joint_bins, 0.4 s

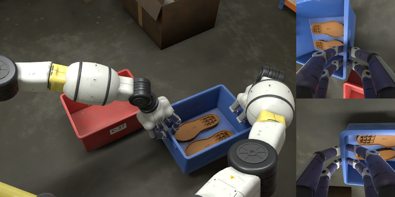R joints 103 33 -110 33 -68 63 42, 1055 -633 193, 18 6 -98, -70 71 -8, 0, tips 30 -10 233, 29 12 233, -29 12 233, -29 -11 235. L joints 106 -14 -112 55 95 -51 28, 849 -302 204, 19 -29 -94, -69 64 -34, 0, tips 29 12 233, 29 -12 234, -29 -12 235, -29 11 233. Torso joints 97. Camera 184 -454 1340, 57 21 -80, 33 -95 -1

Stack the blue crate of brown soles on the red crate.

145 136 126 144 124 139 137 0 128 128 128 128 128 128 128 129 129 128 129 127 144 132 137 139 135 117 131 0 128 128 129 128 128 128 128 128 128 128 129 128 129
